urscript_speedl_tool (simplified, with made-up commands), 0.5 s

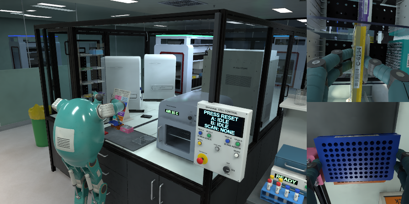R -409 860 2315, 2 100 4, -76 -1 65, 120, tips 0 -69 146, 12 68 147, -12 68 147. L -635 573 2352, -48 12 87, 10 99 -8, 11, tips 0 14 145, 12 -14 146, -12 -15 146. Base. Camera 938, 0 26 96, 100 -1 0

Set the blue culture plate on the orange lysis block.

right: speedl(in_tool([-0.007, 0.000, 0.025, 0.00, 0.00, 0.00]), a=5)
right: rq_move(42)
right: set_thumb([0.000, 0.000, 0.000])
right: set_index([0.000, 0.000, 0.000])
right: set_middle([0.000, 0.000, 0.000])
left: speedl(in_tool([-0.036, 0.019, 0.084, 0.02, 0.00, -0.01]), a=5)
left: rq_move(255)
left: set_thumb([0.000, 0.000, 0.000])
left: set_index([0.000, 0.000, 0.000])
left: set_middle([0.000, 0.000, 0.000])
set_base([0.000, 0.000, 0.000])
